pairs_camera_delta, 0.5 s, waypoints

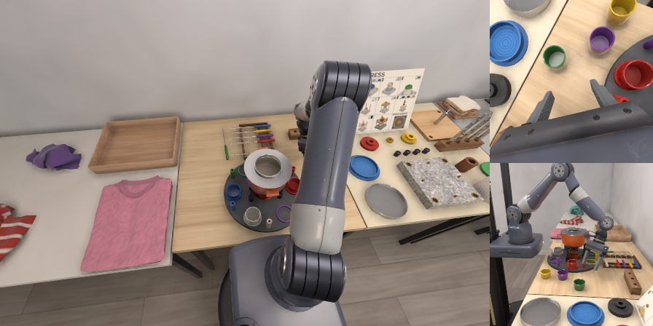R 294 -21 849, 33 76 57, -63 62 -46, 73. Base. Head -7 54. Camera 765, 0 -58 -81

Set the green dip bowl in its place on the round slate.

position x=+84 y=+42 z=-3 rotation rx=+1.0 ry=-0.6 rz=-1.3 | base forward=+0 left=+0 turn_left=+0.0
